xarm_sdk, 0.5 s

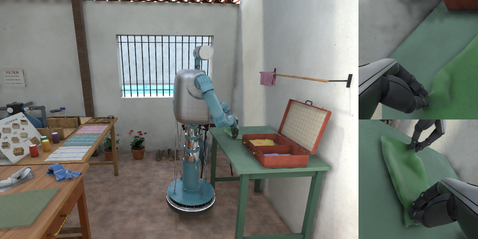R 370 -60 20, 0 0 -100, 77 64 0, 0, tips 16 48 123, 25 51 125, 6 47 125. L 425 124 56, 0 0 -100, -100 6 0, 0, tips 15 -37 125, 21 -51 126, 4 -51 126. Base. Camera -273 -1755 682, 9 96 -27, 100 -9 0
right.set_servo_cartesian([370.1, -60.1, 19.9, 179.8, 0.1, 130.0])
right.set_gripper_position(0)
right.move_thumb(16.1, 47.7, 123.0)
right.move_index(24.7, 51.1, 124.8)
right.move_middle(6.2, 47.5, 124.5)
left.set_servo_cartesian([424.9, 123.9, 56.4, 179.9, 0.1, -93.5])
left.set_gripper_position(0)
left.move_thumb(14.7, -36.8, 125.0)
left.move_index(21.1, -50.6, 125.7)
left.move_middle(4.4, -51.0, 125.6)
base.move(0.0, 0.0, 0.0)

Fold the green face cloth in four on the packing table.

right.set_servo_cartesian([370.1, -60.2, 18.6, 179.9, 0.2, 130.0])
right.move_thumb(18.1, 69.6, 111.3)
right.move_index(19.2, 36.4, 117.7)
right.move_middle(5.1, 40.0, 120.2)
left.set_servo_cartesian([449.3, 128.5, 38.1, 179.9, 0.1, -95.4])
left.move_thumb(18.2, -67.2, 111.0)
left.move_index(18.9, -29.6, 115.1)
left.move_middle(4.9, -40.3, 119.8)
base.move(0.0, -0.1, 0.0)
